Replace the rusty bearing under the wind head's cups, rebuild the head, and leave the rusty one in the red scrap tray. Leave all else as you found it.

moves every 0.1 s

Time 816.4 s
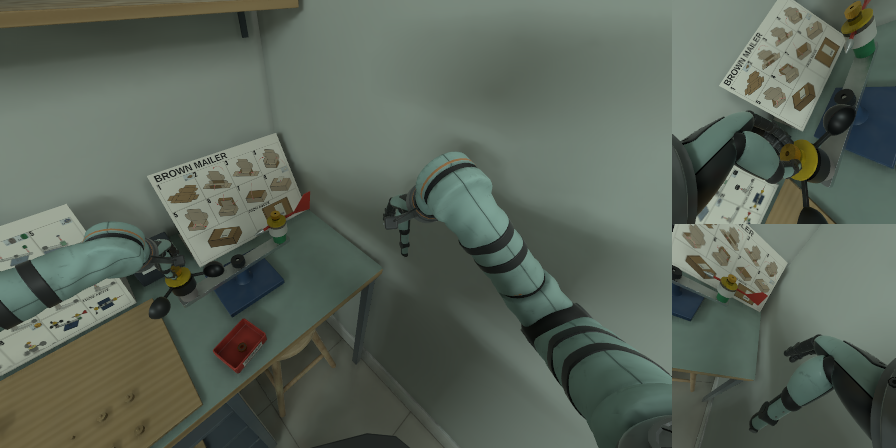C544 R530597344499600499484501599081t513490603i518589604m503590605e585601295 L408627344499600499529499404019t514475604i520444605m505444605e374572258

L500498499500537499500
L501498499500537499500
L500498499500537500500
L500498499500537500500
L501498499500536499500
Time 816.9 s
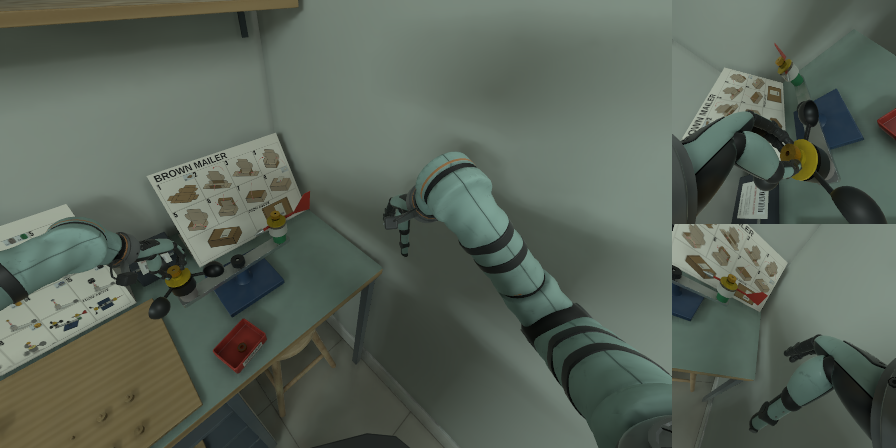C544 R530597344499600499484501599081t513490603i518589604m503590605e585601295 L408627344499600499460499408019t514475604i520444605m505444605e373569256

L501498499500529499500
L501498499500521500500
L501498499500512500500
hold
hold
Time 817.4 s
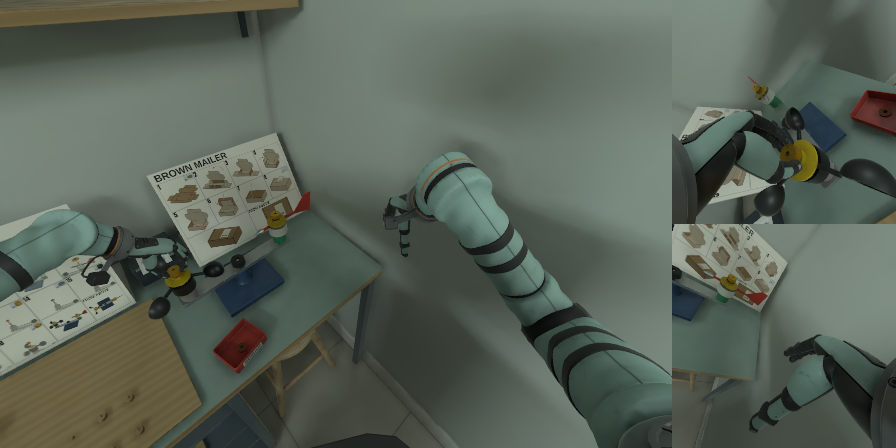C544 R530597344499600499484501599081t513490603i518589604m503590605e585601295 L408627344500600499427500431019t514476604i520445605m505444605e375572259

hold
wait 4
Lt499493498i500503499m500503499
L502498499500498500500t500499500i500501500m500501500
L502498499500491500500t500501500i500499500m500499500
L501498498500482501500t500501500i500498500m500498500
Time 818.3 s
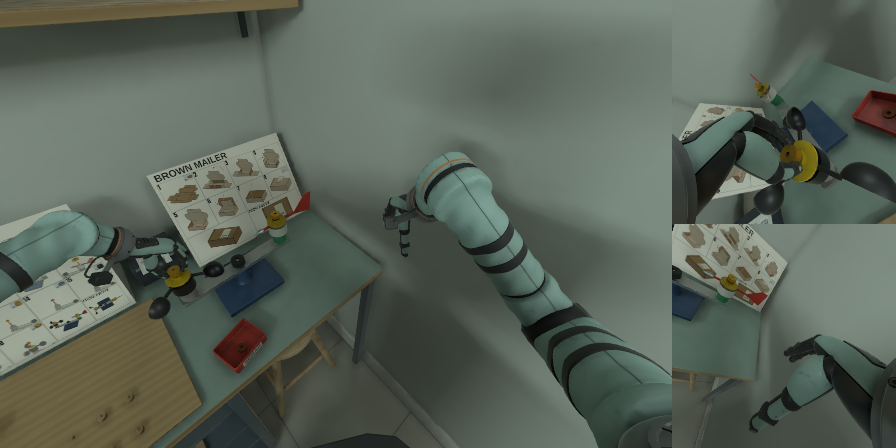C544 R530597344499600499484501599081t513490603i518589604m503590605e585601295 L408627344500600499432499427021t513478604i520444605m505444605e374571258

L501498498500468501500t500501500i500497500m500497500
L501499498500455501500t501501500i500497500
L502499499500450500500
L502498500501448500500
L501498500501446501500i500501500
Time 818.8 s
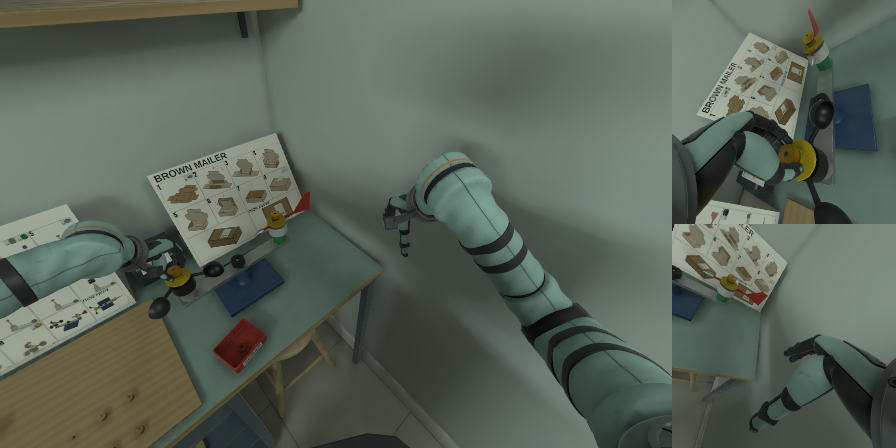C544 R530597344499600499484501599081t513490603i518589604m503590605e585601295 L408627344500600498505498400026t514479604i520441605m505441605e373568258

L500498501501446501500i500501500
L500498500501446501500
L501498500500447502500t499501500i500499500
L501498499499457502500t499502500m500499500
L501498499499469502500
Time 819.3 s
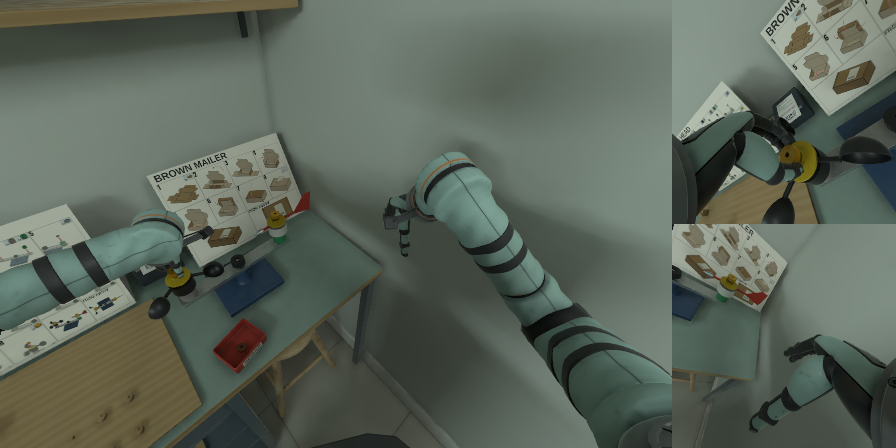C544 R530597344499600499484501599081t513490603i518589604m503590605e585601295 L408627344501600500581499441026t514479604i520441605m505441605e384573271

L501498499499482501500
hold
L500499498
hold
hold
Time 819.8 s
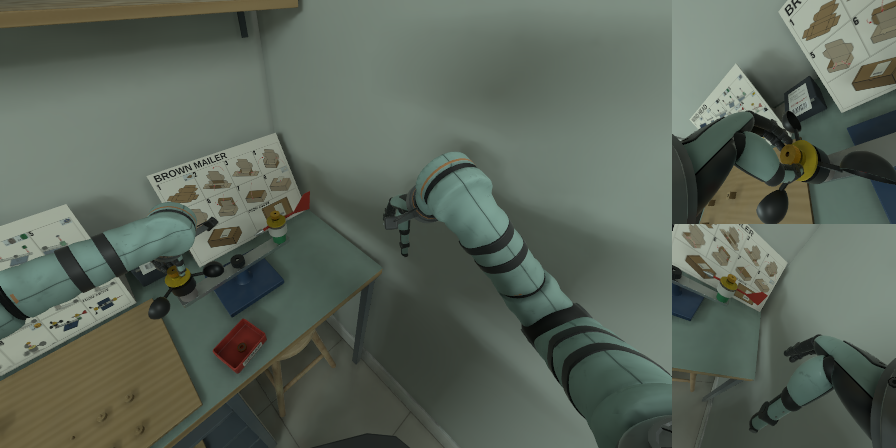C544 R530597344499600499484501599081t513490603i518589604m503590605e585601295 L408627344500600499592500460028t513481604i520440605m505440605e387573274

hold
hold
L500499499
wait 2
L500498498501500500500t500499500i500501500m500502500
L499498499501501500500t500496500i500504500m500505500
L499499499
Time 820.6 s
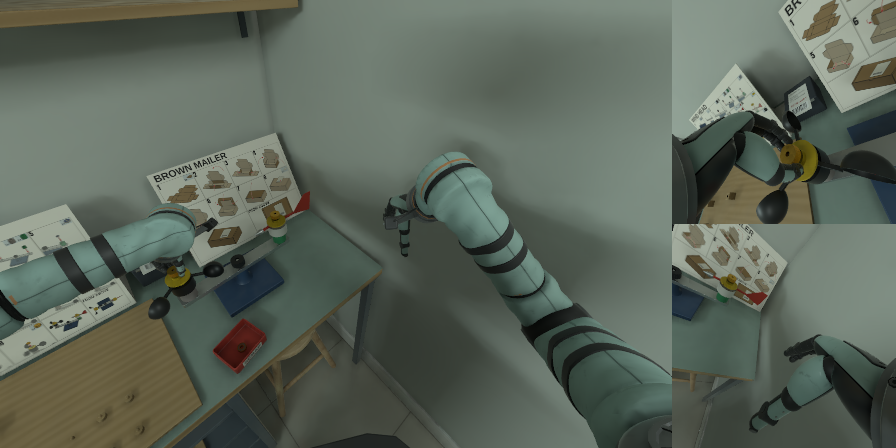C544 R530597344499600499484501599081t513490603i518589604m503590605e585601295 L408627344500600500591500460026t513480604i520442605m505442605e386573274

L500499499500503500500t500496500i500504500m500505500
L500498499500509500500t499502500i500504500m500501500
L500498498500515500500i500502500
L500499498500523500500t500496499i500501500m500502499
L501499498500531500500t500491498i499503499m500504498e483495481
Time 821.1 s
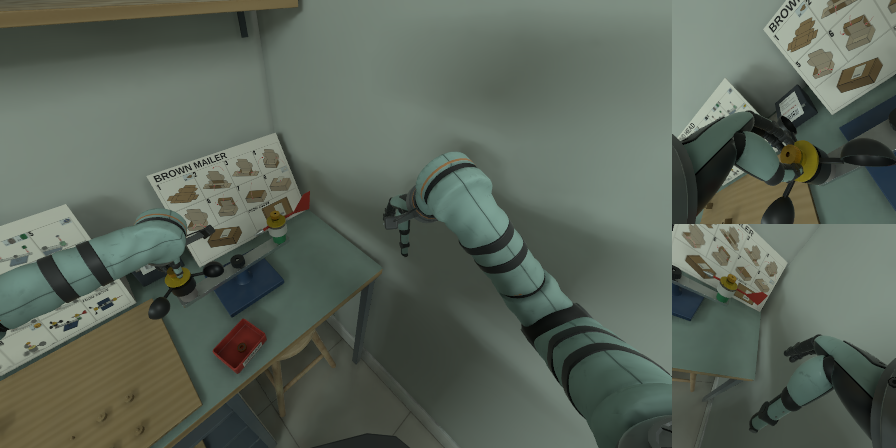C544 R530597344499600499484501599081t513490603i518589604m503590605e585601295 L408627344500600500580500440022t513479604i520445606m505444605e383573269

L501498498500535500500
L501498498500536499500t500492499i499504499m500504499
L501498498500536499500t500492498i500505498m500505498
L500498498501535499500t500492498
L500498499501529499500m500506498
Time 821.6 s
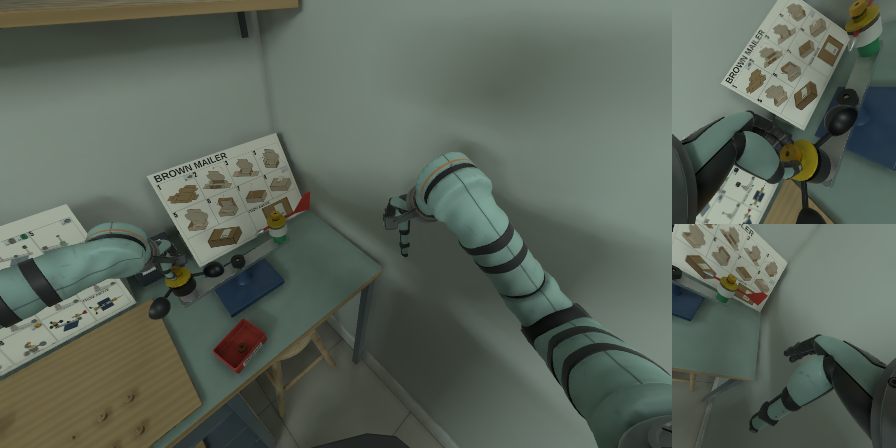C544 R530597344499600499484501599081t513490603i518589604m503590605e585601295 L408627344499600499532500405019t513476604i520445605m505445605e374570259

L501497499501520500500t499492498i499505499
L501497499500511500500
hold
hold
Lt496492498m500504499
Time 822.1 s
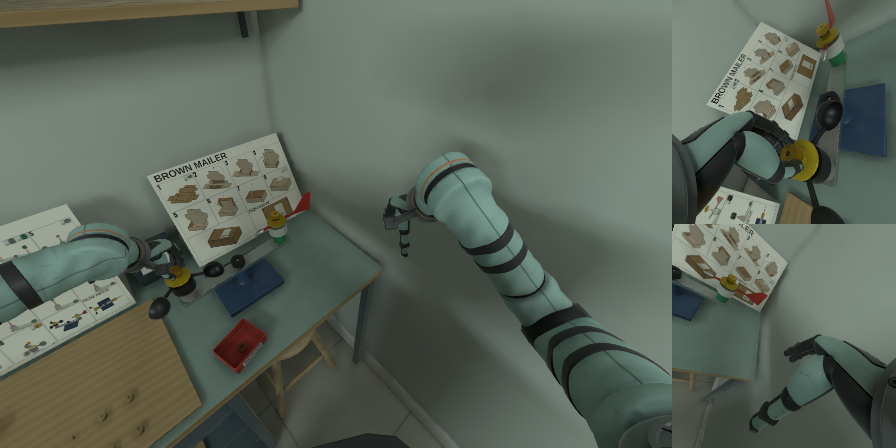C544 R530597344499600499484501599081t513490603i518589604m503590605e585601295 L408627344499600500507500400019t515477604i520444605m505446605e373569257

Lt497494498i500504499m500503499
Lt499498500i500501500m500501500
Lt500501500i500499500m500499500
L502498498500500500500t500501500i500499500
L502499498500499500500t500502500i500498500m500498500
L502499499500498503500t500503500i500498500m500498500
L502499500499497506500t500505500i500495500m500495499
L502498500499495509500t499504500m501494499
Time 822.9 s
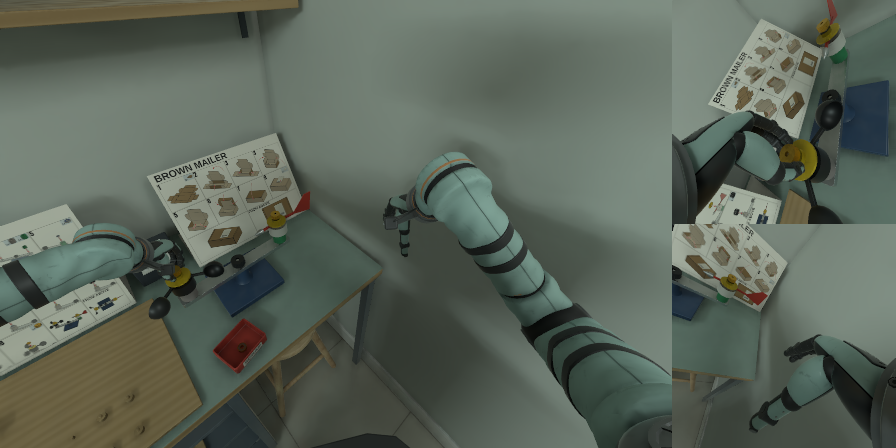C544 R530597344499600499484501599081t513490603i518589604m503590605e585601295 L408627344495600499510500400027t515480604i520441605m504441605e374569258

L502498500498493512500t498503500
L502499499498491513500t498502500m501498500
L502499500498491513500m500500501
L502499500497491513500
L502498500497492513500
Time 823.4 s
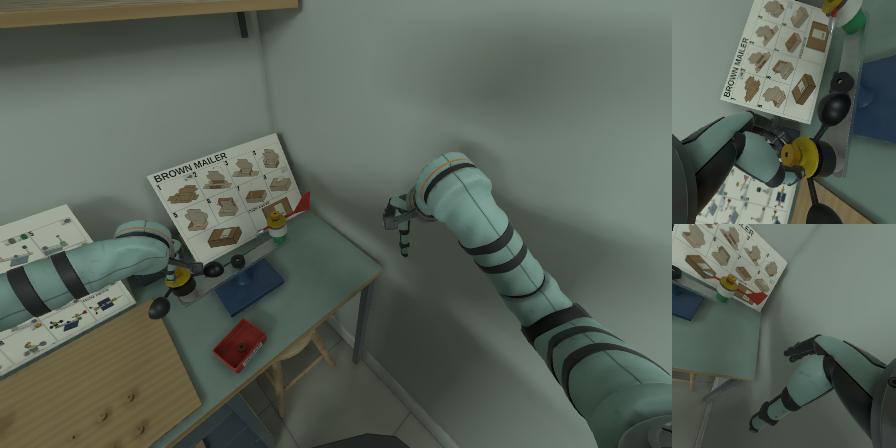C544 R530597344499600499484501599081t513490603i518589604m503590605e585601295 L408627344473596493525500403034t513484604i520437605m505437605e379571267

L502498500497493511500e514499518
L502498500497495507500
L501498499499498504500
hold
hold
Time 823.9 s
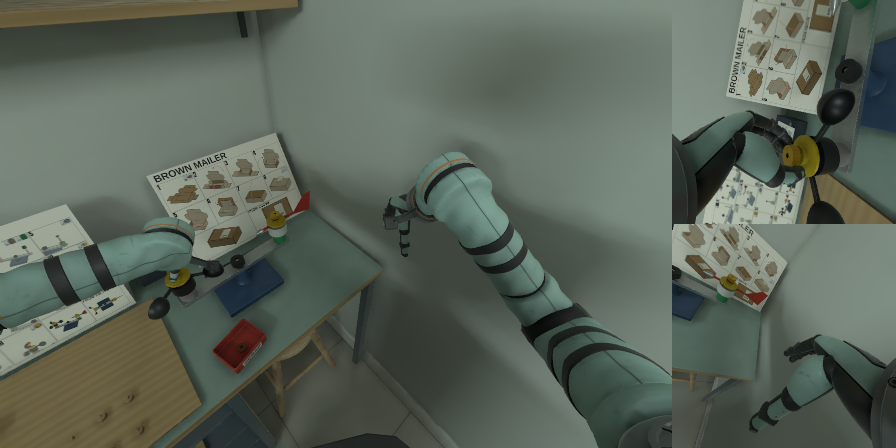C544 R530597344499600499484501599081t513490603i518589604m503590605e584601295 L408627344463592488532500405034t513484604i520437605m505437606e383570271

L500499499
hold
hold
hold
L502499499498500503500
L502499499497500508500
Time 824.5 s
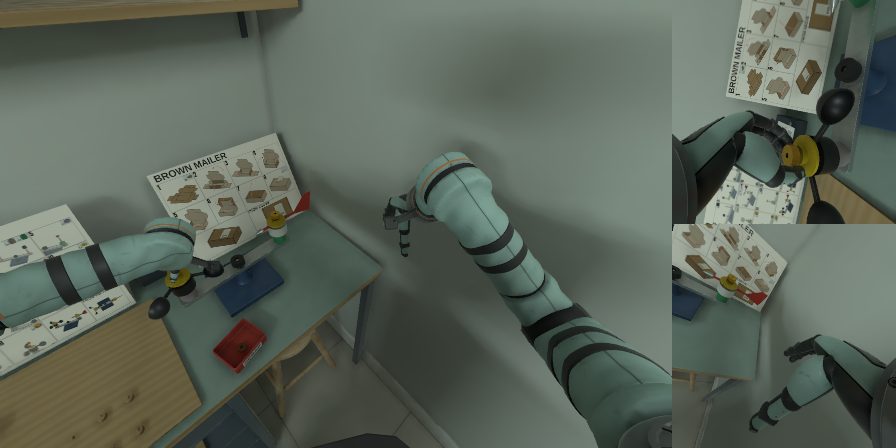C544 R530597344499600499484501599081t513490603i518589604m503590605e585601295 L408627344462592487532500405034t513484604i520437605m505437606e384571272

L502499500496499512500
L503499501495500515500
L503500500494500517500
L502500500494500518500
L502500500494500517500
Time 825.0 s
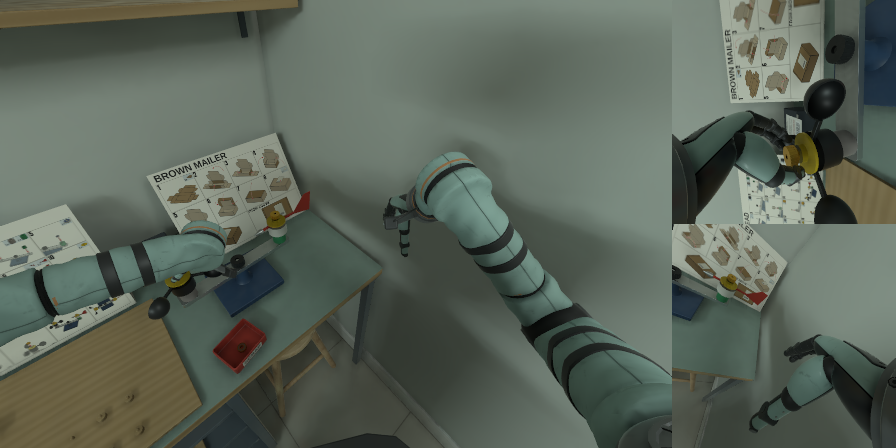C544 R530597344499600499484501599081t513490603i518589604m503590605e584601295 L409627344438575478532500405034t513484604i520437605m505437606e393573280

L502500499494500516500
L502500499495500514500
L502499499497500510500
L501499499499500505500
hold
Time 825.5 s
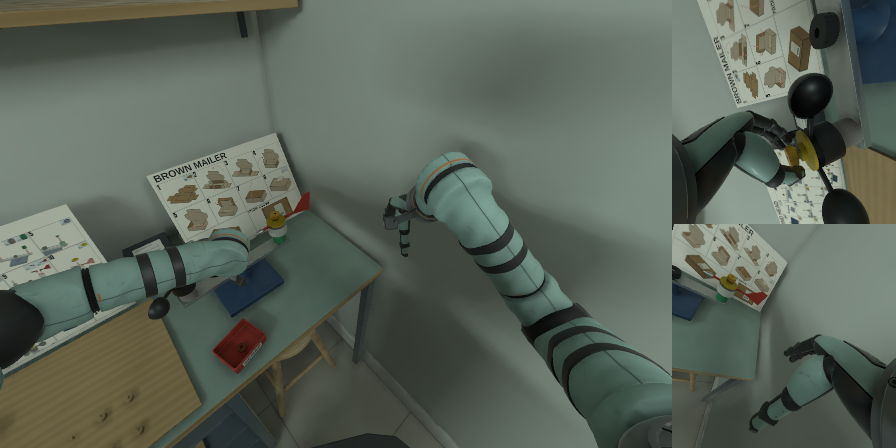C544 R530597344499600499484501599081t513490603i518589604m503590605e584601295 L409627344423558473533500405034t513484604i520437605m505437606e400576284

hold
Lt499498500i500503500m500503500
Lt499496500i500505500m500505500
Lt500496500i500505500m500506500
Lt500496500i500505500m500506500
Lt500497500i500505500m500506500
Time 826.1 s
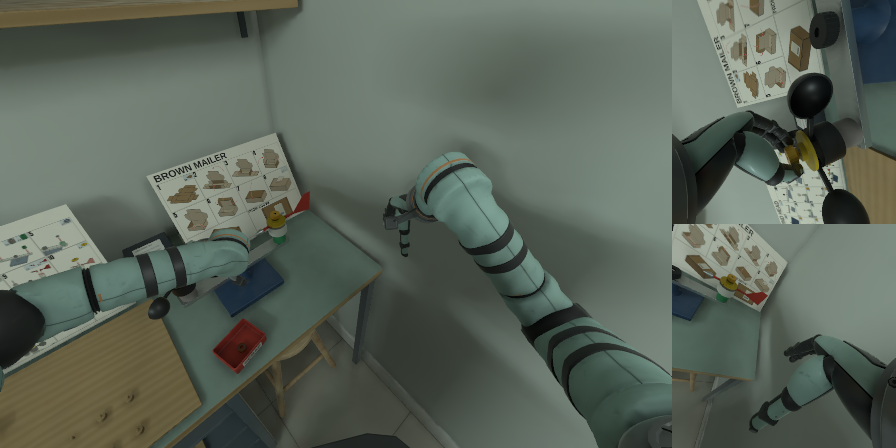C544 R530597344499600499484501599081t513490603i518589604m503590605e584601295 L409627344423558474533500405024t513480604i520443605m505443606e400576284

Lt500497501i500506500m500501500
Lt501493499i499505499m500505498
Lt503474490i498513495m500514493
Lt505460478i496520491m499521489
L500498498t504467484i497517493m499518491
L500498498500501500500t505465481i497519492m498520490
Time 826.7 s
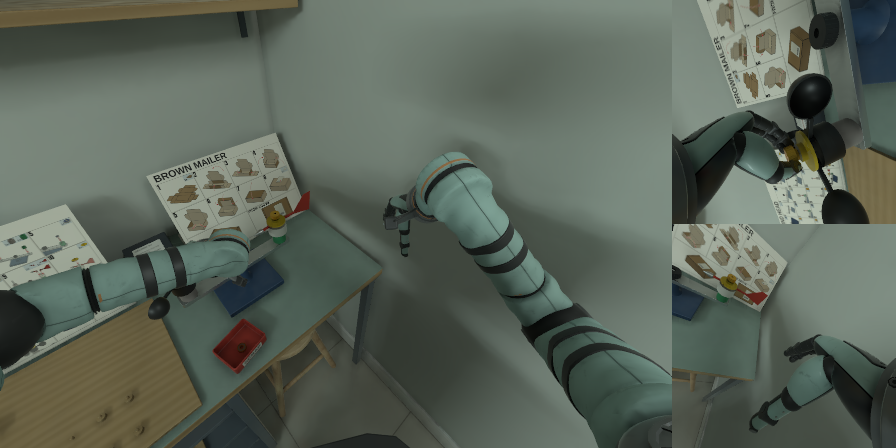C544 R530597344499600499484501599081t513490603i518589604m503590605e584601295 L409627344423558474532500405018t513476604i519446605m506445605e400576284

L500498497500507500500t505465482
L500497496500513500500t504469485i498517493m499518491
L500497496500515500500t505465482i498519492m499520490e485490493
L500498496500515500500t505462478i498521490m498522488e486487494
L500499496500515500500t504459474i497523490m496524487e485488492
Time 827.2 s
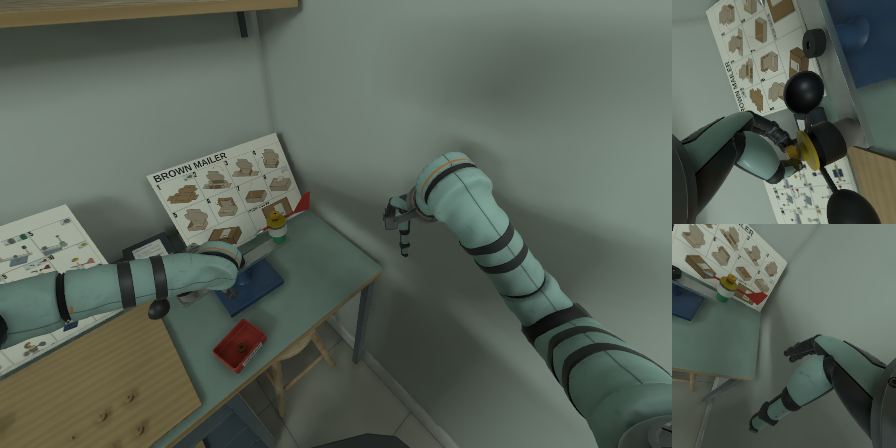C544 R530597344499600499484501599081t513490603i518589604m503590605e585601295 L409627344419558491511500401017t515476604i521447605m508445605e394572281

L499499496500516500500t504459474
L499498496500516500500t505461476i494518492m499526485
L499498496500516500500t505463477i495519491m500528484
L498498496500516500500
L498499497500514500500t504464476i492517492m500529484
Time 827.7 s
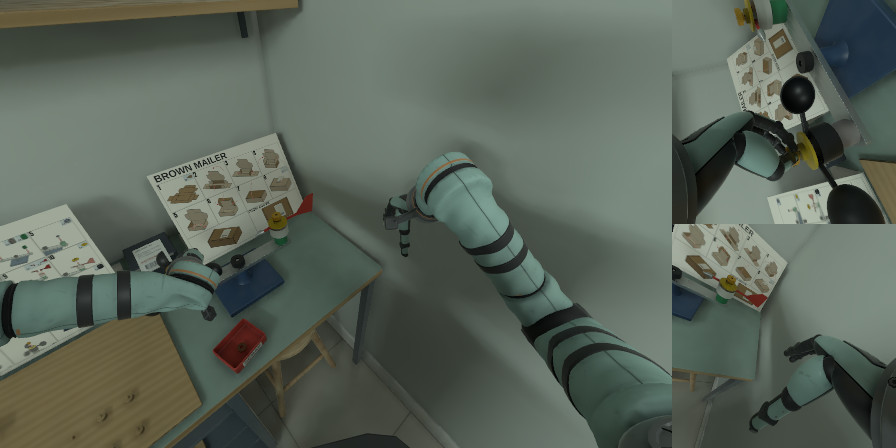C544 R530597344499600499484500599081t513490603i518589604m503590605e585601295 L409627344420558516481500402003t516466601i523458601m503442607e385567275

L499500499500509500500t503467477i493512495
hold
Li494513493m501532481
hold
L501500499
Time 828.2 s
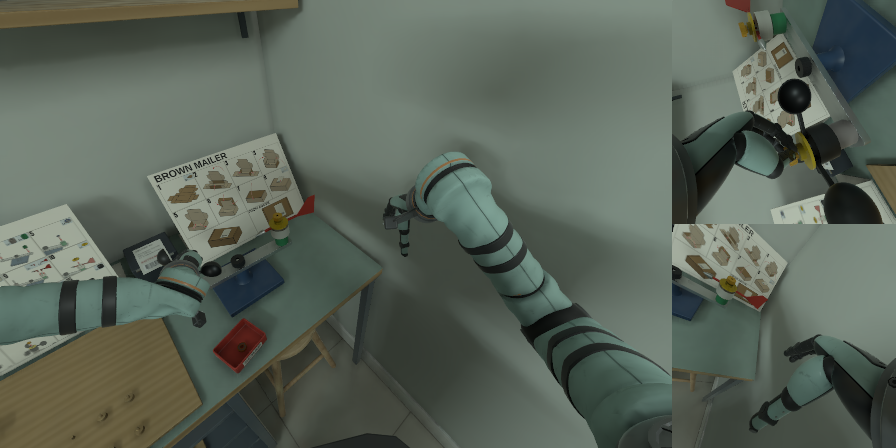C544 R530597344499600499484501599081t513490603i518589604m503590605e584601295 L409627344421558522473501404000t515460599i520457603m500440608e384565273

Lt504473480i496515491
Lt505475482i497516490m505531484
Lt503480487i497513493m505530484
L501498499499499500500t500496499i499503498m505522490
Lt497511505i500494502m504511496
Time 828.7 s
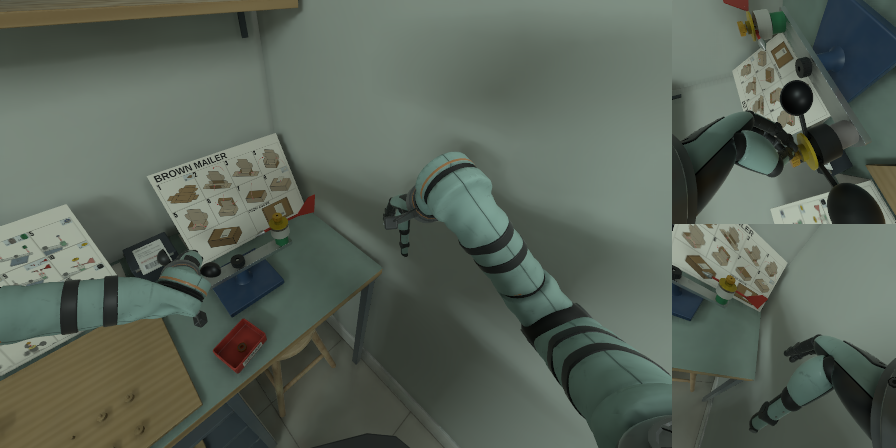C544 R530597344499600499484500599081t513490603i518589604m503590605e585601295 L409627344421558522474501403000t516459599i522456603m503441608e384565274

Lt497515505i499492502m502507497
L498495497t498517506m500505498
L496488497t499513504i499496501
L497484497t500504501m501505498
L499483499t500499500i499500500m501500500
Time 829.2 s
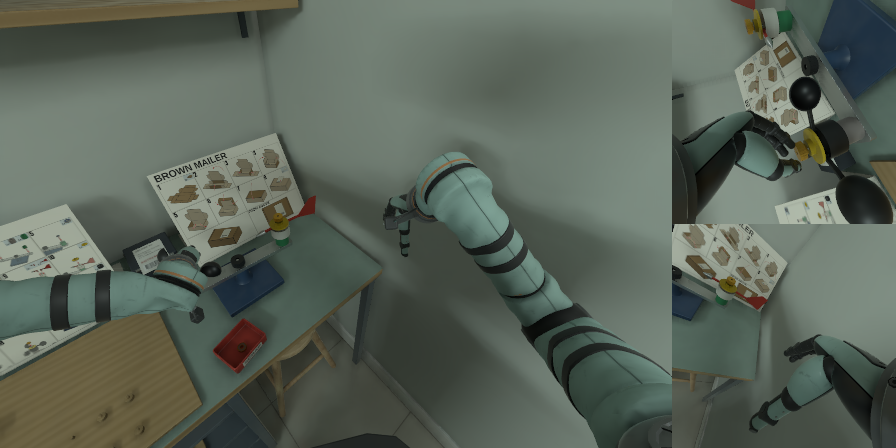C544 R530597344499600499484500599081t513490603i518589604m503590605e585601295 L409622344421558521474500403014t512475605i520448606m506449605e383563273

L500488500e499491501
Lm500499501
hold
hold
L500497499500498497500t500501500i500499500m500499500
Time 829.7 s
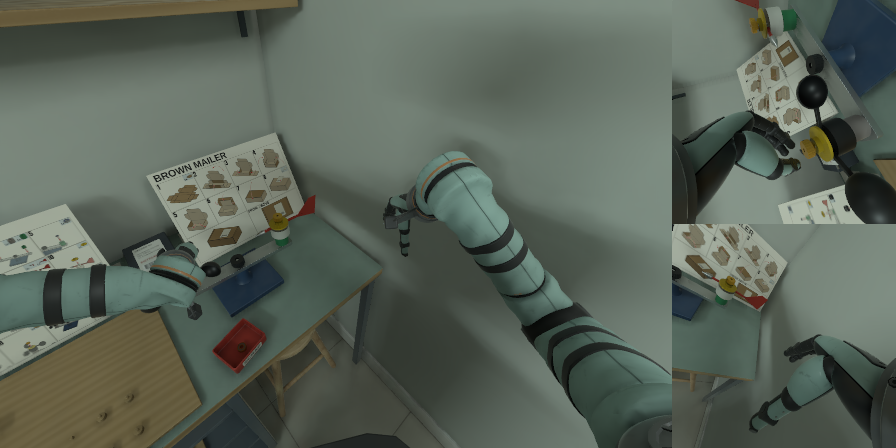C544 R530597344499600499484501599081t513490603i518589604m503590605e584601295 L409620344421558521474500403013t512473605i520448605m506448606e382561273

L501497499500495495500t500507500i500493500m500493500
L501498500500491492500t500511500i500490500m500489500
L502498501501488489500i500491500
L502497501501487488500
L501497501501487488500
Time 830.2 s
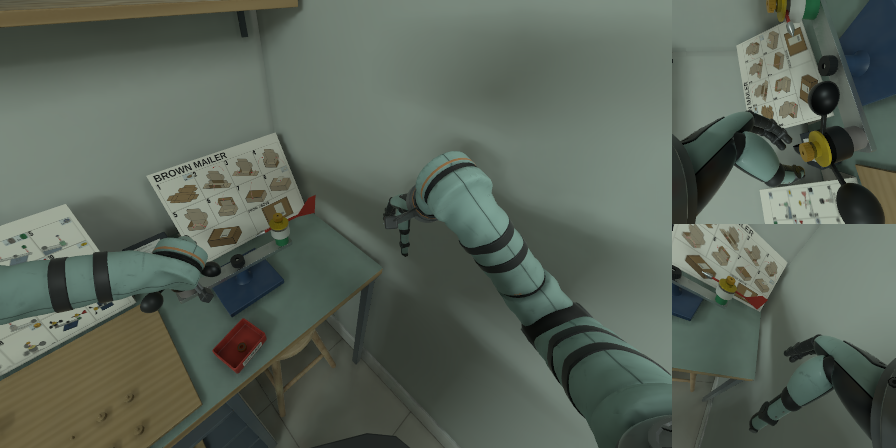C544 R530597344499600499484501599081t513490603i518589604m503590605e585601295 L410620344431572507494503400034t512484605i520438605m506438606e384562274

L501498501501487487500
L501497501501487487500
L501497500500488488500
L501497500500488488500
L501498501501487488500
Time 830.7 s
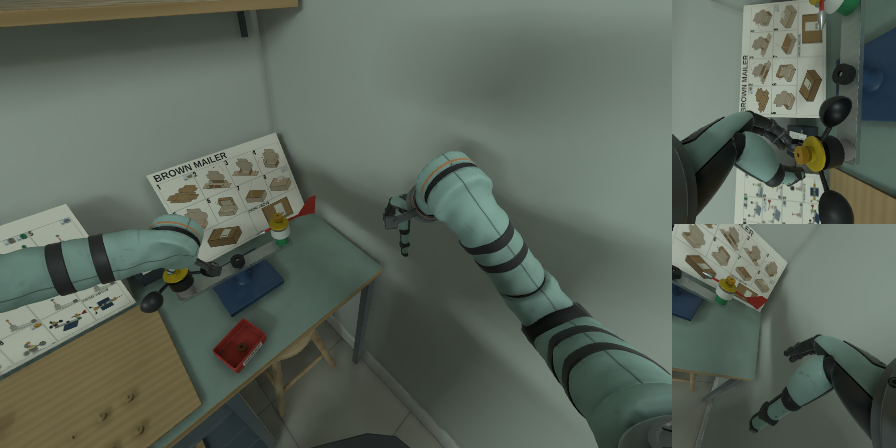C544 R530597344499600499484501599081t513490603i518589604m503590605e585601295 L411620344450586492519502402034t512484605i520437605m506437606e384562275

L501498501501488488500e502497502
L501498500501491490500
L500497499501493494500
L500498498500496497500
L500498499
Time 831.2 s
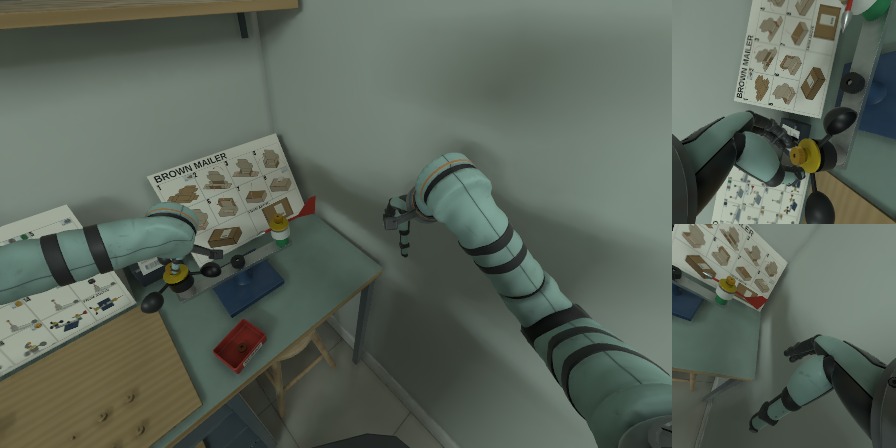C544 R530598344499600499484501599081t513490603i518589604m503590605e584601295 L412620345463592487533500405034t512484605i520437605m506437606e385562275

hold
hold
hold
L500500499499500503500
L499502500498500506500
L498503502497501509500
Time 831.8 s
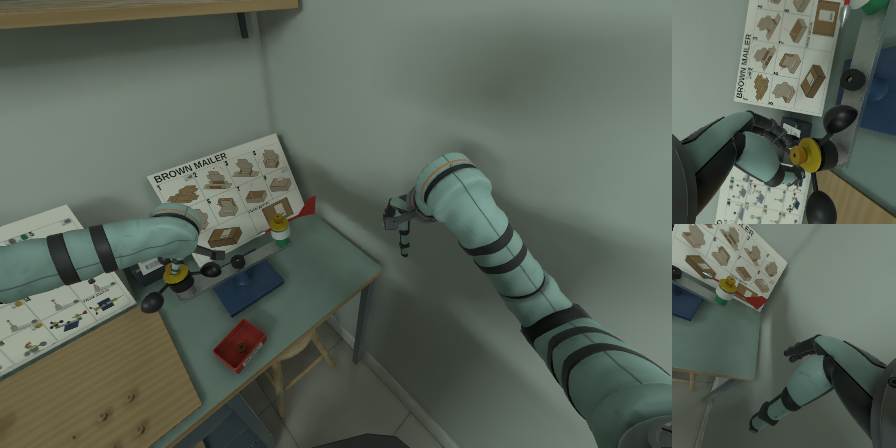C544 R530598344499600499484501599081t513490603i518589604m503590605e584601295 L411621345459590486533500405034t512484605i520437605m506437606e386562276

L499505503496501512500
L498506504496500514500
L498506504495500515500
L497506503495500515500
L496506502495500515500
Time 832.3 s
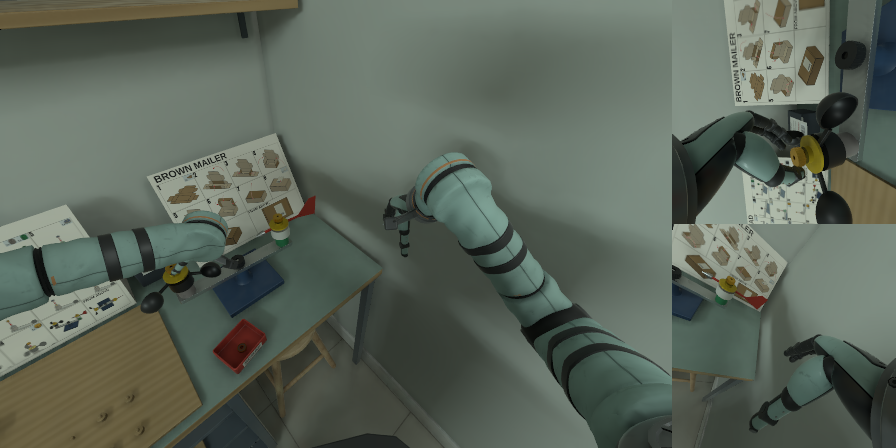C544 R530598344499600499484501599081t513490603i518589604m503590605e584601295 L409624347440577479532499405034t512484605i520437605m506437606e395565283

L496506500495500514500
L496506498496500513500
L496505498497500510500
L497503498498501507500
hold
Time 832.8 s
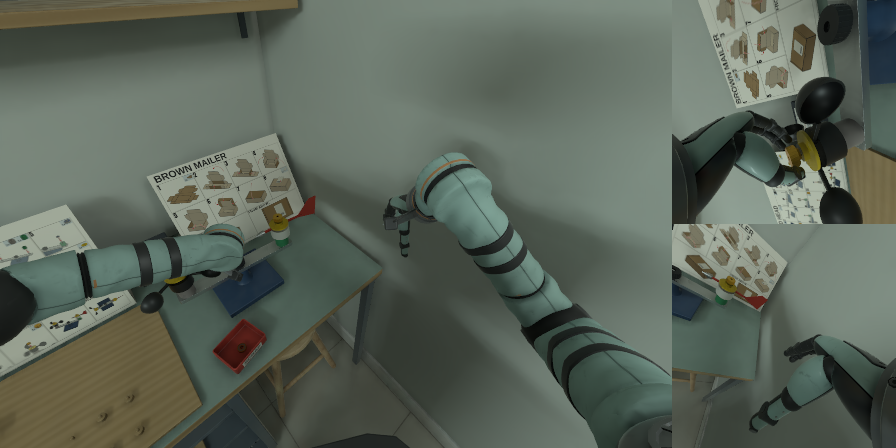C544 R530598344499600499484501599081t513490603i518589604m503590605e584601295 L406627347423559474532500405034t512484605i520437605m506437606e401570286

L500499498500500501500
hold
hold
hold
Lt500493500i500505500m500506500
hold
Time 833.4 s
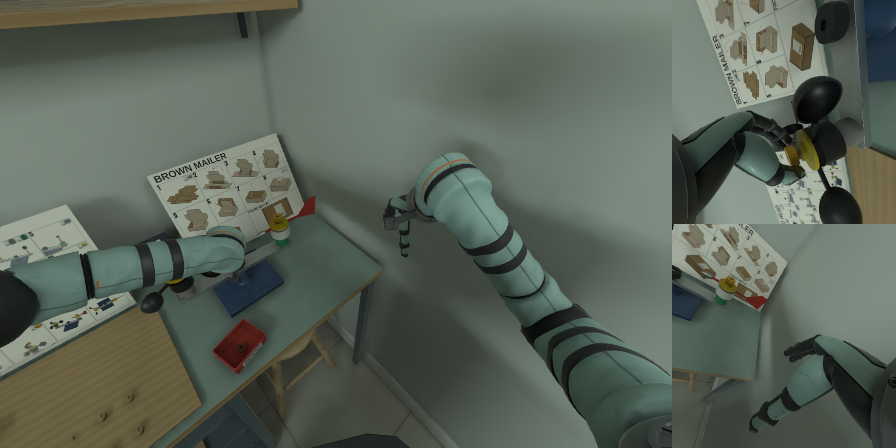C544 R530598344499600499484501599081t513490603i518589604m503590605e584601295 L406627347423558474532500405029t512481605i520440605m506440606e401570286

Li500505500m500506500
Li500505500m500506500
Lt500500499i500505500m500506500
Li500505500m500501499
Lt502480494i499508498m499509496
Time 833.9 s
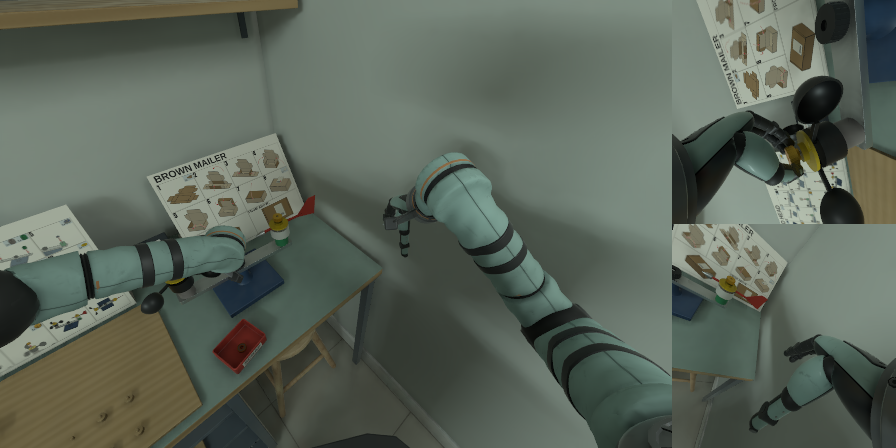C544 R530598344499600499484501599081t513490603i518589604m503590605e584601295 L406627347423558474532500405022t512480604i520446606m506445606e401570286

Lt505462483i498515494m499516491
Lt507452471i497522489m498523487
Li496523489
L500498498500504500500i498524489m497524486
L499498497500512500500
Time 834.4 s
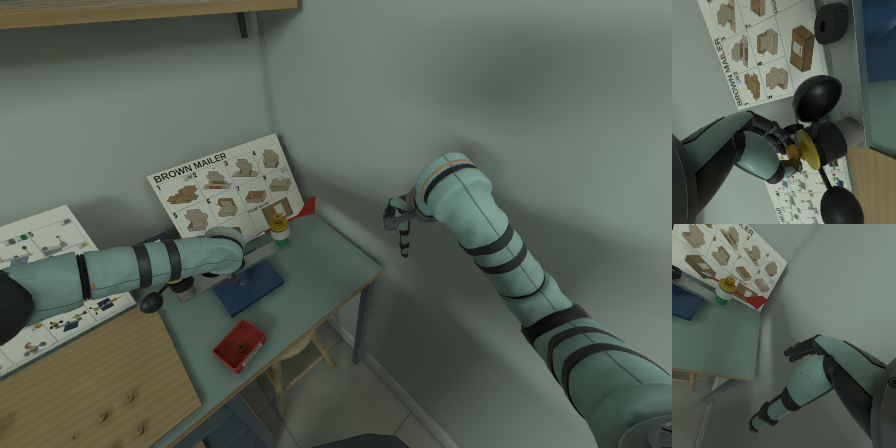C544 R530598344499600499484501599081t513490603i518589604m503590605e584601295 L406627347422558478527500404017t515476604i522446605m505447605e400569286

L500500496500517500500m498523487
L500501496500518500500e483490491
L499501497499519500500
L499501497499519500500t503458473m499523486
L499501497499515500500
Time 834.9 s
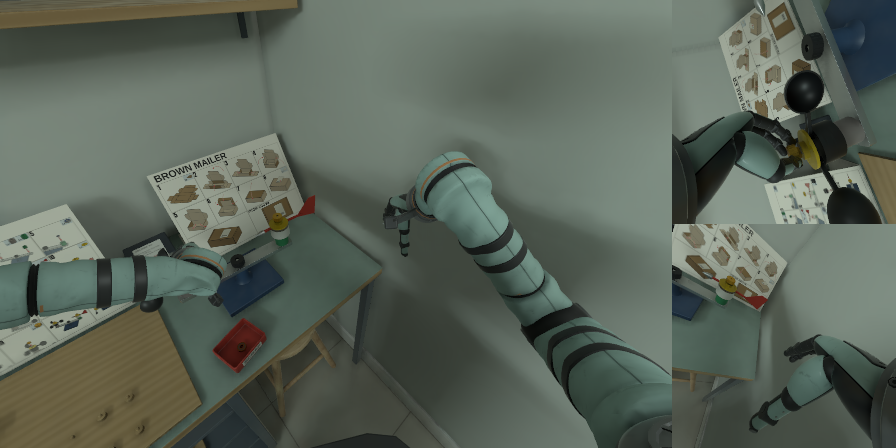C544 R530597344499600499484500599081t513490603i518589604m503590605e584601296 L406627347419558505495501400014t516473603i523446605m504447606e391564281

hold
hold
Lt501459475m500524485
hold
L500499499500500500500
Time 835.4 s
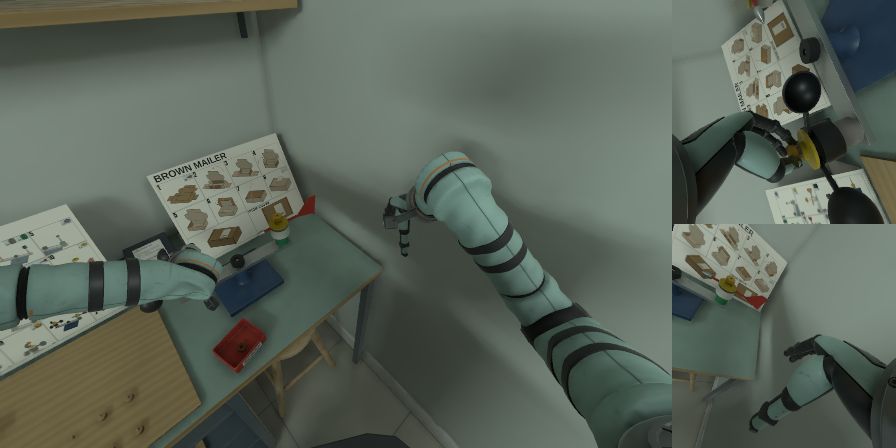C544 R529597344499600499484501599081t513490603i518589604m503590605e584601296 L406627347419558507492500400014t516473603i523446605m504447606e389563280

hold
L499499500i493524488m500524483
hold
L500499499500500500500t500460475
hold
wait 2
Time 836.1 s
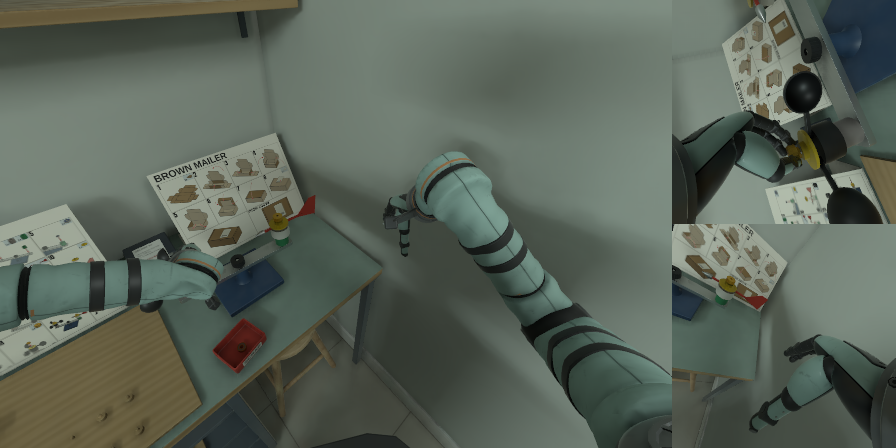C544 R530597344499600499484501599081t513490603i518589604m503590605e584601295 L407626347419558507493501400014t516473603i522446605m504447607e390564280

L500499499500500500500
hold
Lt499461475
hold
Lt500467483i495520492m500522487
L499500499499501500500t499486496i498508498m501509496
L497501500498502500500t500501500i501500500m500499500
Li501499500m500498500
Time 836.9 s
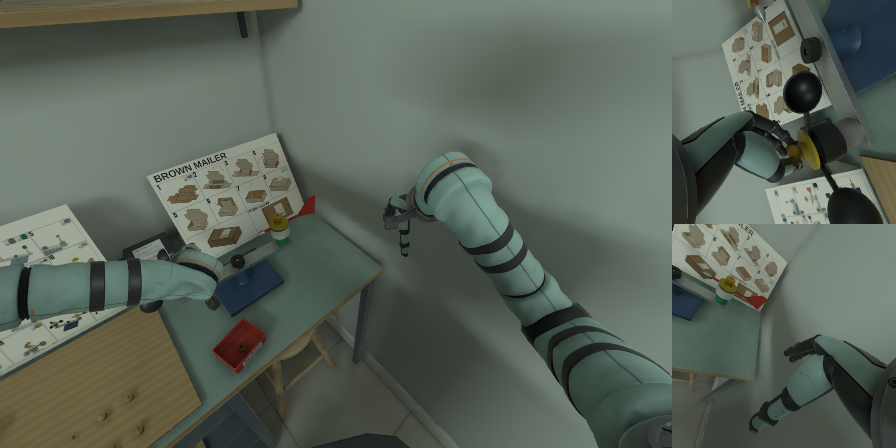C544 R530597344499600499484500599081t513490603i518589604m503590605e584601296 L407627347419558507492501400017t516475604i522445605m504447606e389564280

Lt500500499i500498500m500497500
Lt500500499m500496500
L499499500t499504500i500496500m500492501
L501494499t498510500i500489499m501485500
L503486499t497513501i498489500m501485499
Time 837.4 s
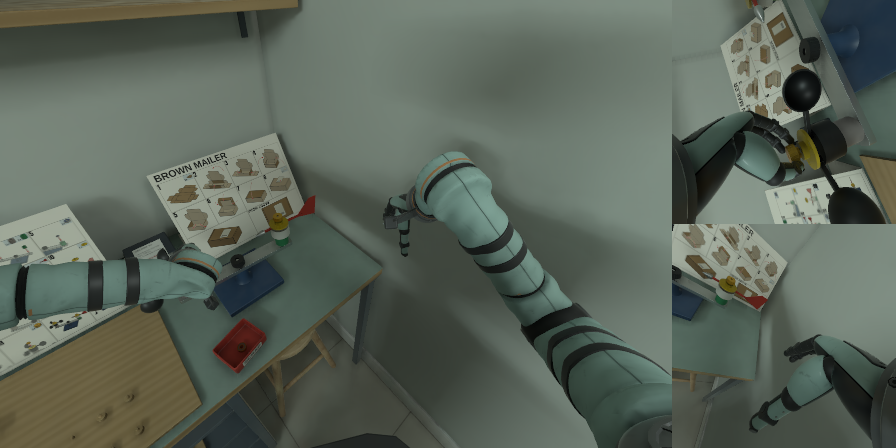C544 R530597344499600499484501599081t513490603i518589604m503590605e584601295 L407626347419558507492500400029t515480604i522439605m504439606e389563279

L509475496500500498500t497508501i498494500m501494499
L515467491500500495500t498503500i498500500
L518468485499500491500t499499500m501503500
L519473481499500488500e491481493
L519477479499500486500e491481492
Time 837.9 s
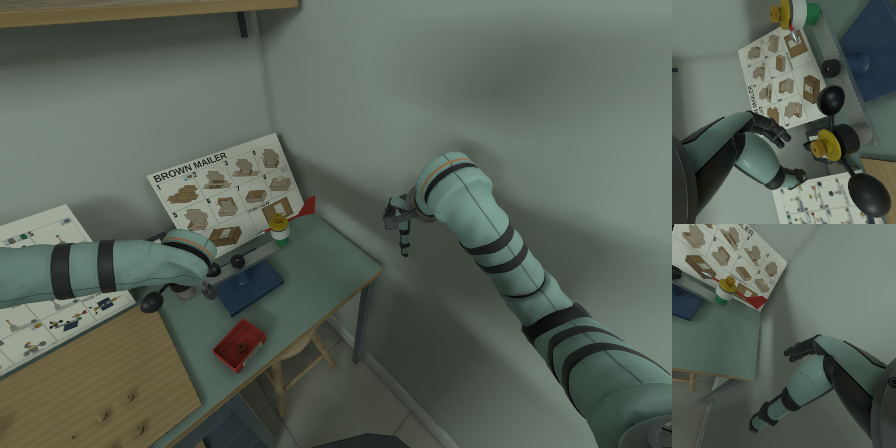C544 R530597344499600499484501599081t513490603i518589604m503590605e584601295 L414612341427568507491500400041t513488604i520434605m505434605e385555277

L519479480499500487500
L515484484499500490500
L510489489499500493500
L505494494499500496500
hold
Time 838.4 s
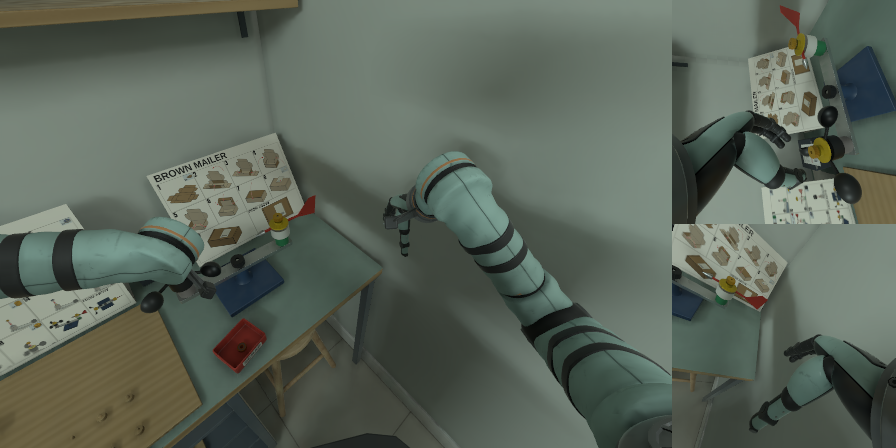C544 R530597344499600499484501599081t513490603i518589604m503590605e584601295 L422606334439579506490500400040t513487604i520434605m505434605e383549274

hold
hold
hold
hold
hold
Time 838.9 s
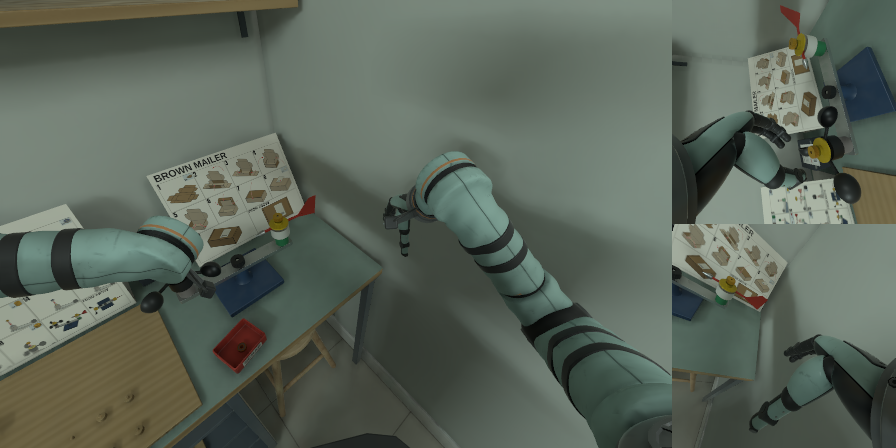C544 R530597344499600499484501599081t513490603i518589604m503590605e584601295 L422606334439579506490500400040t513487604i520434605m505434605e383549274

hold
hold
hold
hold
hold
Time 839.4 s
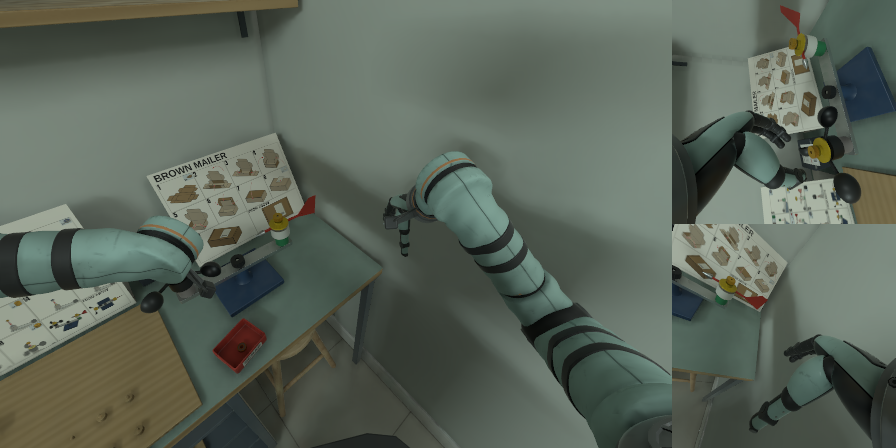C544 R530597344499600499484501599081t513490603i518589604m503590605e584601295 L422606334439579506490500400040t513487604i520434605m505434605e383549274

done
